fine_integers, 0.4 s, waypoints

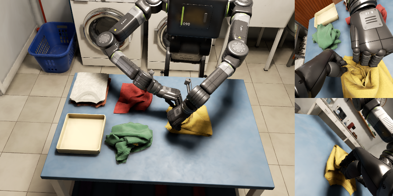R 476 -52 47, 16 37 -91, -4 93 37, 0, tips 14 35 123, 21 47 125, 4 46 125, -12 47 122, -28 49 109. L 568 -43 48, -24 22 -95, -25 93 27, 0, tips 14 -41 124, 22 -53 127, 3 -48 125, -12 -47 122, -28 -49 109. Base. Camera 1363 -101 1034, -68 -7 -73, -12 99 2
47613,-5171,4749,-68,29225,5721,0,1426,3493,12282,2114,4711,12460,420,4643,12485,-1229,4676,12195,-2803,4892,10875,56841,-4260,4825,4157,-28804,-3692,0,1431,-4143,12440,2200,-5343,12653,307,-4818,12517,-1236,-4728,12169,-2759,-4875,10947,0,0,0

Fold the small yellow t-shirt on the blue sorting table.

47682,-5256,4479,-85,29151,5732,0,2125,7513,9992,1758,2323,11042,567,3421,11740,-1229,4669,12195,-2793,4879,10869,56897,-4418,4622,4187,-28815,-3689,0,2166,-8682,9495,1800,-2449,11124,548,-3558,11762,-1235,-4799,12167,-2752,-4871,10947,-1,3,3
